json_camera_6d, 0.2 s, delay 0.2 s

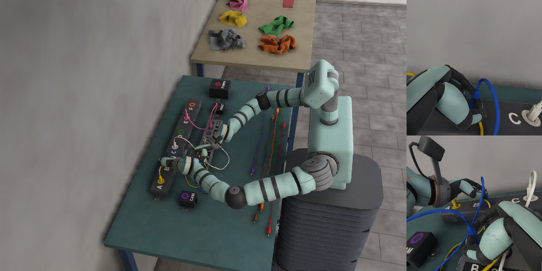R -34 133 1813, -24 93 -27, -95 -16 28, 3, tips 14 27 90, 15 48 92, 6 38 52. L -167 105 1840, -8 -13 99, 99 -9 7, 3, tips 15 -28 90, 15 -49 92, 6 -38 52. Base. Camera 2275, -5 -72 -69
{"right": {"position": [-0.034, 0.133, 1.813], "rotation": [-0.215, -0.320, -0.923, -0.947, -0.162, 0.277], "gripper": 0.003, "thumb": [0.014, 0.027, 0.090], "index": [0.015, 0.048, 0.092], "middle": [0.006, 0.038, 0.052]}, "left": {"position": [-0.167, 0.105, 1.840], "rotation": [-0.082, -0.988, -0.132, 0.993, -0.092, 0.068], "gripper": 0.003, "thumb": [0.015, -0.028, 0.090], "index": [0.015, -0.049, 0.092], "middle": [0.006, -0.038, 0.052]}, "base": [0.000, 0.000, 0.000]}

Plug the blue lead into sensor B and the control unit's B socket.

{"right": {"position": [-0.034, 0.141, 1.820], "rotation": [-0.180, -0.360, -0.915, -0.947, -0.189, 0.260], "gripper": 0.000, "thumb": [0.016, 0.043, 0.082], "index": [0.019, 0.032, 0.082], "middle": [0.006, 0.038, 0.052]}, "left": {"position": [-0.167, 0.111, 1.846], "rotation": [-0.078, -0.981, -0.175, 0.993, -0.092, 0.070], "gripper": 0.000, "thumb": [0.016, -0.043, 0.081], "index": [0.019, -0.034, 0.081], "middle": [0.006, -0.038, 0.052]}, "base": [0.000, 0.000, 0.000]}
